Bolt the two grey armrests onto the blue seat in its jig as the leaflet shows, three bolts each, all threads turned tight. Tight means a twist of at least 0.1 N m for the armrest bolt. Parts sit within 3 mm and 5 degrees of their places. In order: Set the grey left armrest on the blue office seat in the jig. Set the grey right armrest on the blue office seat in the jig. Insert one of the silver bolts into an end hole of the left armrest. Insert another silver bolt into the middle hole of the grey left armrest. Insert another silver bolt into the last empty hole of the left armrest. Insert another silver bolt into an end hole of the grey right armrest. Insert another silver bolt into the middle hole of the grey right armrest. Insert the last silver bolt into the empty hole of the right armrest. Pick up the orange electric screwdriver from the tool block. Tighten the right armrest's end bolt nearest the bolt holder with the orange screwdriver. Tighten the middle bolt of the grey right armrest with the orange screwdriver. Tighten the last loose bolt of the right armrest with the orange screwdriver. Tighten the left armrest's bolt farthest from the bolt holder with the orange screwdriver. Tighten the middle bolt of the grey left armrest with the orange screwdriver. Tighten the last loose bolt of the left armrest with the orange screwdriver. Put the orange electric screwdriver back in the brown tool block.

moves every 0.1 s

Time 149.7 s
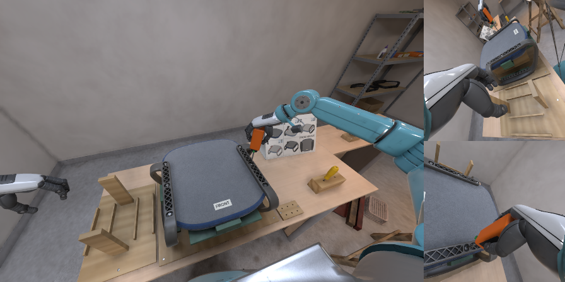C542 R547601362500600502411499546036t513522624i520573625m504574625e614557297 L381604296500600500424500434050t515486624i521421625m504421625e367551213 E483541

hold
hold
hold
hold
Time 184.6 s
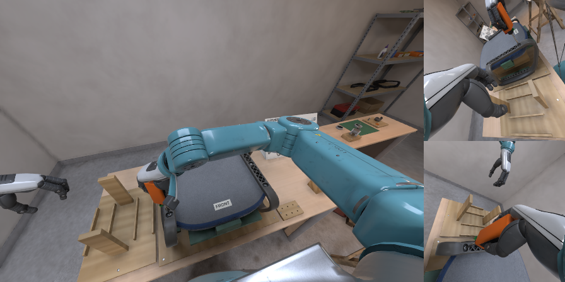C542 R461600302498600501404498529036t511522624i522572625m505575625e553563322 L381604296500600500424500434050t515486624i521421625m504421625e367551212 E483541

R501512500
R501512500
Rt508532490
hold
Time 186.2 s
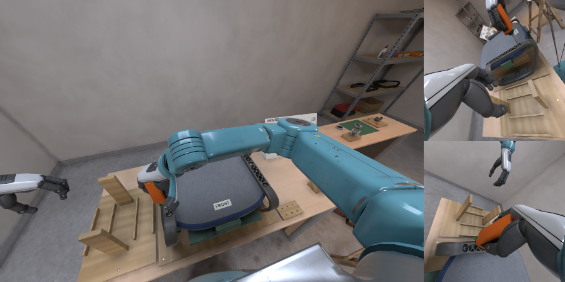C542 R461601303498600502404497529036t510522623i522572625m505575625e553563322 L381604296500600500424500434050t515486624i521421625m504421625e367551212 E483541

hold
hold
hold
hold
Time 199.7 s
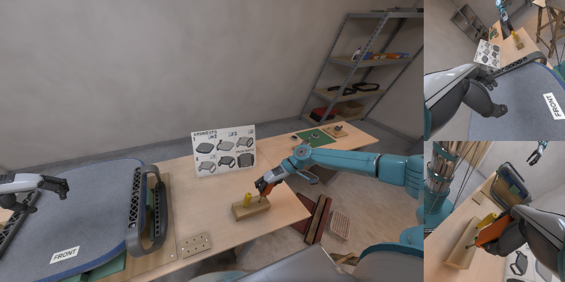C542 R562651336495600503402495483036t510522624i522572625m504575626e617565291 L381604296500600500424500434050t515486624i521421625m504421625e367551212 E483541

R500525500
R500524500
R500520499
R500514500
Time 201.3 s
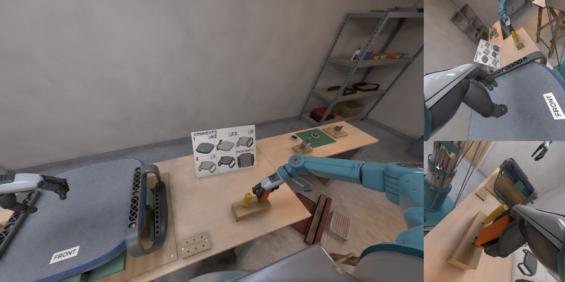C542 R562663336495600503402495483045t510518624i522576625m504579626e612572293 L381604296500600500424500434050t515486624i521421625m504421625e367551212 E483541

Rt504493500i499506500m500505499
Rm500500499
R500498500t502499500m500498500
R500489500
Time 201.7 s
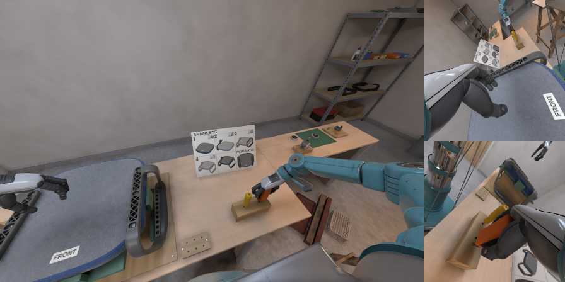C542 R562663336495600503402495483056t514511624i521582625m504583625e613572292 L381604296500600500424500434050t515486624i521421625m504421625e367551212 E483541

R500477500
R500464500
R500455500
R500451500t501500500
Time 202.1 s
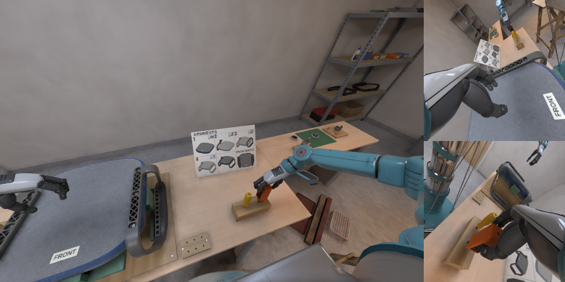C542 R562648336495600503402496483056t514511624i521582625m504582626e618564290 L381604296500600500424500434050t515486624i521421625m504421625e367551212 E483541

R500450500
R500451500
R500454500
R500463500
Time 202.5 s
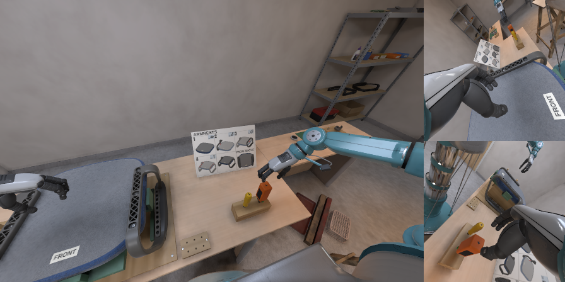C542 R562627336495600503402496483057t515511624i521582625m504582626e622555286 L381604296500600500424500434050t515486624i521421625m504421625e367551212 E483541

R500474500
R500487500
R500496500
hold
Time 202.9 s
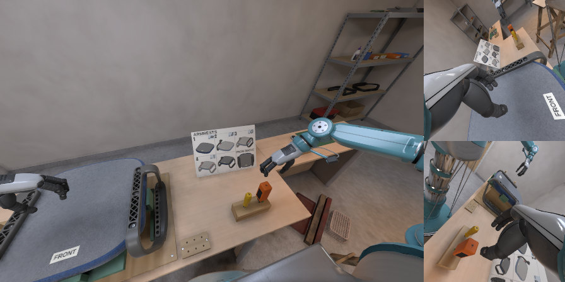C542 R562620336495600503402496483057t515511624i521582625m504582626e623553285 L381604296500600500424500434050t515486624i521421625m504421625e367551212 E483541

hold
hold
hold
hold
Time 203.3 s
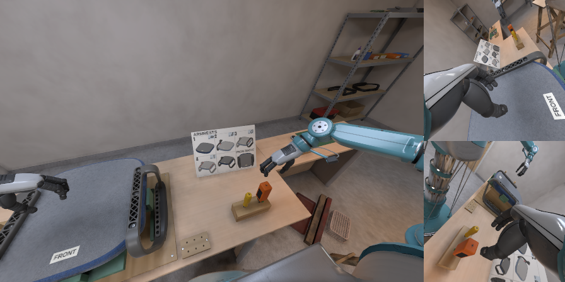C542 R562620336495600503402495483057t515511624i521582625m504582626e623553285 L381604296500600500424500434050t515486624i521421625m504421625e367551212 E483541

hold
hold
hold
hold
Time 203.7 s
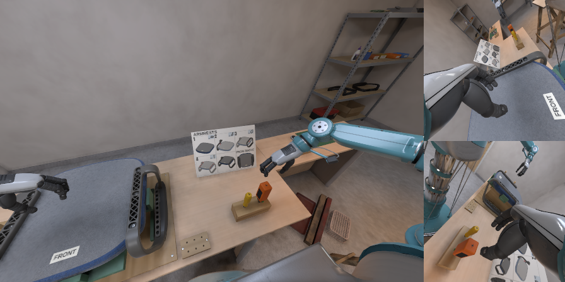C542 R562620336495600503402495483057t515511624i521582625m504582626e623553285 L381604296500600500424500434050t515486624i521421625m504421625e367551212 E483541

done
